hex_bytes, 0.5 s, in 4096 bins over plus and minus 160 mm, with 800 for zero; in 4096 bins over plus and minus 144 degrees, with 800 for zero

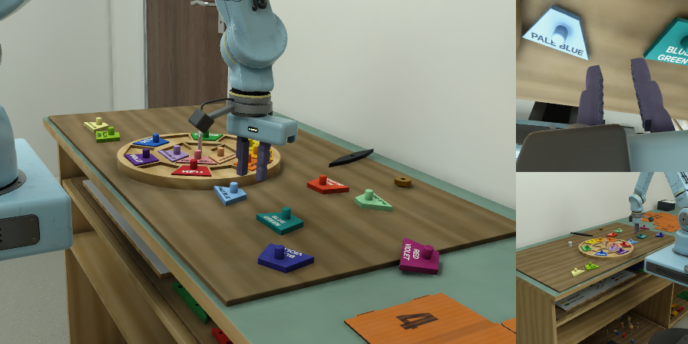R -8 292 917, -3 100 -1, 82 2 -58, 25. Base. Camera 1126, 1 31 95, 100 -4 0

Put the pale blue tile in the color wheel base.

8AF5F78BC7F4812805A71800800800
